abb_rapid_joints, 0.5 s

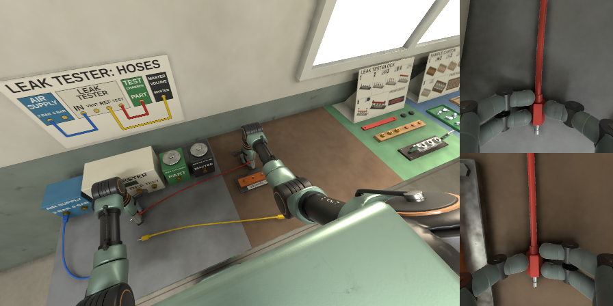R joints 28 6 60 6 -87 -7, 562 -292 3, 0 0 -100, 100 6 0, 11, tips 0 -17 129, 12 11 130, -12 12 130. L joints 14 0 81 0 -94 16, 494 234 4, 0 0 -100, -96 -28 0, 10, tips 0 16 130, 12 -10 131, -12 -12 130. Torso joints 800. Base. Camera 124 -27 754, 57 -22 -79, -36 -93 0
T_ROB_R: MoveAbsJ [27.8,6.2,59.6,5.5,-87.4,-6.5], vmax, fine, tool0;
T_ROB_R: g_MoveTo 11.3;
T_ROB_R: Set_thumb [0.0,-16.8,129.3];
T_ROB_R: Set_index [11.5,11.2,130.5];
T_ROB_R: Set_middle [-11.5,12.0,130.4];
T_ROB_L: MoveAbsJ [13.6,-0.4,80.8,-0.3,-94.1,16.2], vmax, fine, tool0;
T_ROB_L: g_MoveTo 9.8;
T_ROB_L: Set_thumb [0.0,15.8,129.6];
T_ROB_L: Set_index [11.5,-9.7,130.7];
T_ROB_L: Set_middle [-11.5,-12.4,130.1];
Set_torso [800.4];
Set_base [0.0,0.0,0.0];

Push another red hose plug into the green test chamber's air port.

T_ROB_R: MoveAbsJ [27.4,6.3,62.0,5.6,-89.3,-6.3], vmax, fine, tool0;
T_ROB_R: g_MoveTo 0.0;
T_ROB_R: Set_thumb [0.0,-12.8,127.8];
T_ROB_R: Set_index [11.5,9.1,130.0];
T_ROB_R: Set_middle [-11.5,9.9,129.4];
T_ROB_L: MoveAbsJ [13.5,-0.4,82.4,-0.2,-95.7,16.2], vmax, fine, tool0;
T_ROB_L: g_MoveTo 0.0;
T_ROB_L: Set_thumb [0.0,12.0,128.2];
T_ROB_L: Set_index [11.5,-8.3,129.5];
T_ROB_L: Set_middle [-11.5,-9.4,129.3];
